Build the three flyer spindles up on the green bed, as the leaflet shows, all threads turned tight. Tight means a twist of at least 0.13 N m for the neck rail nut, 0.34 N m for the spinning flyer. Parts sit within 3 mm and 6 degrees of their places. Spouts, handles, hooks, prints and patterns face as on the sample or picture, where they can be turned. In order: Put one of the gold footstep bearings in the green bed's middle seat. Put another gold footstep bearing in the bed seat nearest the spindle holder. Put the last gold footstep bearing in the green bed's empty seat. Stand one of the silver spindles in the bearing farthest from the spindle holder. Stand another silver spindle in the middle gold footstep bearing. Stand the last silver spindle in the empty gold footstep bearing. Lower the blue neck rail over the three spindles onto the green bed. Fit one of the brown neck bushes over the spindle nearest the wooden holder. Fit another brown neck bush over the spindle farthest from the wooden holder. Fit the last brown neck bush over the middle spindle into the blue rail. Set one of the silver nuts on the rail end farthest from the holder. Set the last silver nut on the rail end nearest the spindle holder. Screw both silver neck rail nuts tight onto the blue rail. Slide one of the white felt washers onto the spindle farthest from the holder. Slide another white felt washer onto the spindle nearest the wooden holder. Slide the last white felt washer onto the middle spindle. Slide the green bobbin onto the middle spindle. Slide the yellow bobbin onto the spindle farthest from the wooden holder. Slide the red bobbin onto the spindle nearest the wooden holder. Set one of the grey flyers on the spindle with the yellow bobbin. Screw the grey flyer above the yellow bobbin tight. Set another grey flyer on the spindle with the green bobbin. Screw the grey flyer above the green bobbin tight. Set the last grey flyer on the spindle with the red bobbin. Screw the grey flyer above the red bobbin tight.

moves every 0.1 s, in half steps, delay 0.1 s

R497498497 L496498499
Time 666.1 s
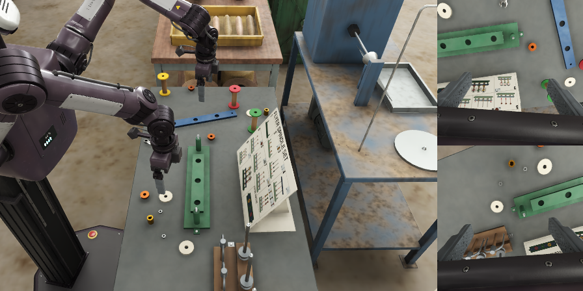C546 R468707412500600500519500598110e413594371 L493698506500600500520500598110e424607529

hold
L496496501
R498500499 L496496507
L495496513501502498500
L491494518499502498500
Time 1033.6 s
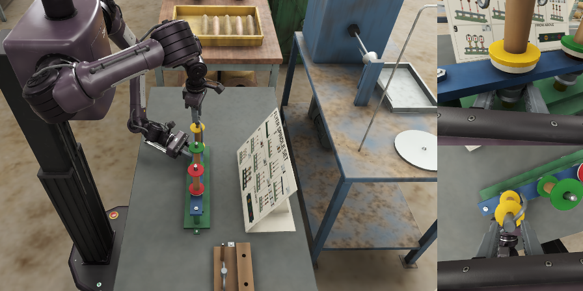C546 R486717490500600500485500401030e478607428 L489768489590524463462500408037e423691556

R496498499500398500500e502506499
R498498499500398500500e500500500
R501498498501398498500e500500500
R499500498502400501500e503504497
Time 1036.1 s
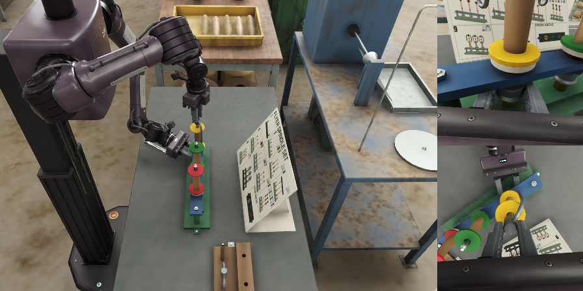C546 R486718490500600500554500584020e478607428 L489768489590524463461500408037e423691556

R498498499500608500500
R499498498502610501500
R499498498502610499500
R499498498500610500500
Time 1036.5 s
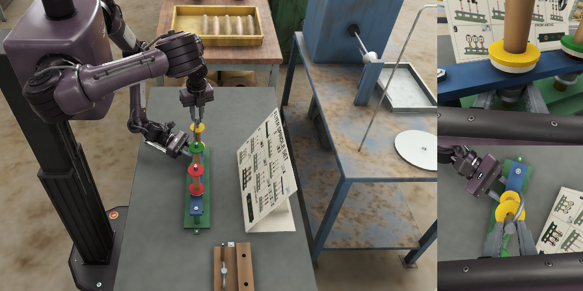C546 R486718490500600500598500518020e481615424 L489768489590524463461500408037e423691556

R498498499500610500500
R497498497501612498500
R497498497501610498500e503518495
R499498498498610499500e498502506
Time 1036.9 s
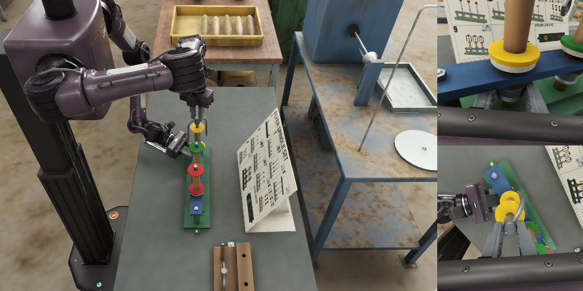C546 R486718490500600501579500439020e483622421 L489768489590523462461500408037e422691556

R499498498498610499500e498498506
R497498497498610499500e499498504
R497498497498610499500e498500506
R497498497500612500500e499498504
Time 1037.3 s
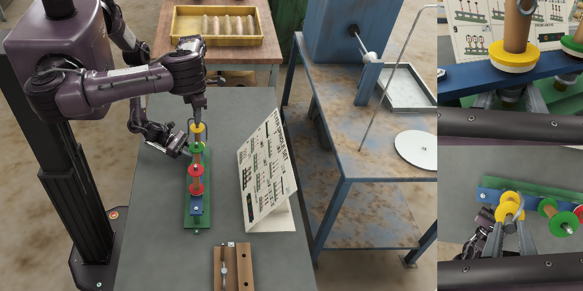C546 R486718490500600500508500400020e482621422 L489768489590523462461500408037e423691556

R497498497500612500500e499500504
R498498499500610500500e498500506
R498498499500610500500e499500504
R498500499500610500500e499502502
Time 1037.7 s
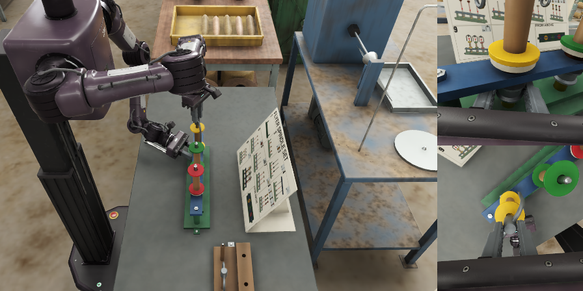C546 R486718490500600500439500421020e482621422 L489768489590523463461500408037e422691556

R499500498500612500500e500500500
R497500497500610500500e500502500
R499500498501610498500e501500498
R498500499501610498500e500500500
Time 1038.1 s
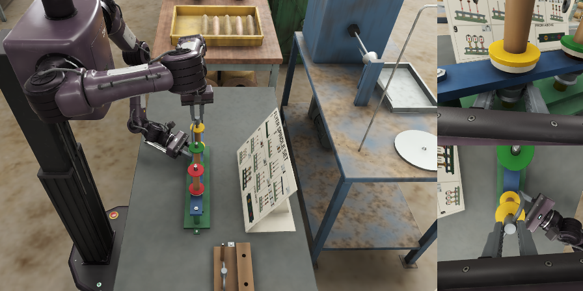C546 R486718490499600500400500502020e482621422 L489768489590524463461500408037e423691556

R498500499500610500500e499502502
R499500498500612500500
R499500498500610500500
R499500498500592500500e500514500
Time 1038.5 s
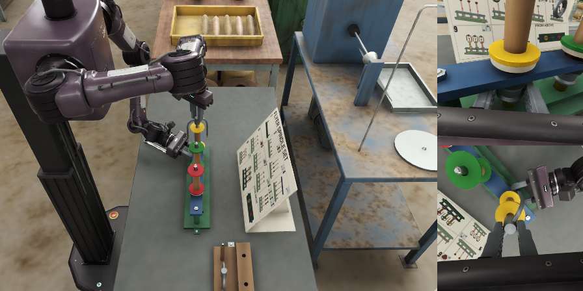C546 R486718490499600500435500576020e483625421 L489768489590524463461500408037e423691556

R499500498500550500500
R497500497500516500500
hold
hold
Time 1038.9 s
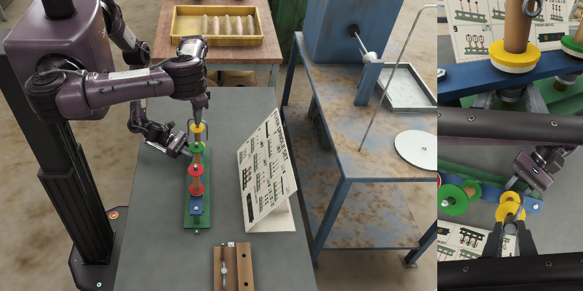C546 R486718490499600500463500593020e483625421 L489768489590524462461500408037e423691556

R499498498500500500510
hold
hold
hold
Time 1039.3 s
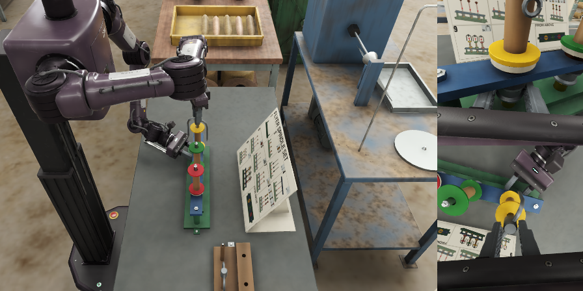C546 R486718490499600500463500593030e483625421 L489768489590524463462500408037e423691556

R496498499500482500500
R496498499500440500500
R499496498501406498500e495470511
R499496498501394498500
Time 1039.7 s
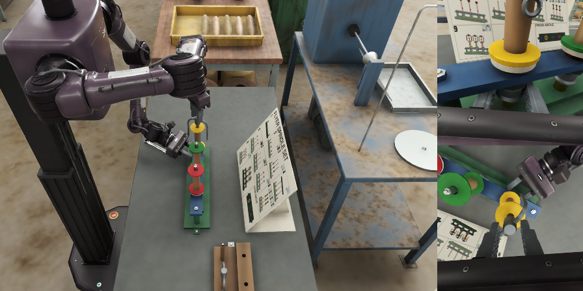C546 R486718490500600500430500571030e482621422 L489768489590524463462500408037e423691556

R499498498500394500500
R499500498500394500500e490464514
R498498499500394500500
R498498499500392500500
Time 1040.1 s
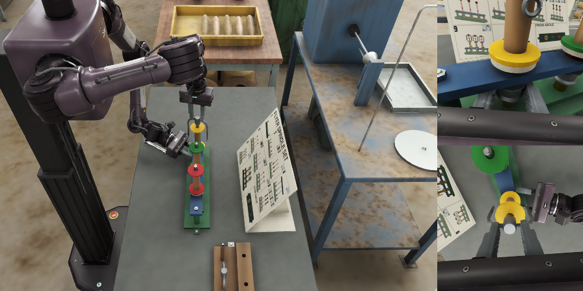C546 R486718490500600499400500499030e480614425 L489768489590524463462500408037e423691556

R498498499502392501500
R499498498502394501500e485464517
R499498498501394498500e491478512
R499498498501392498500
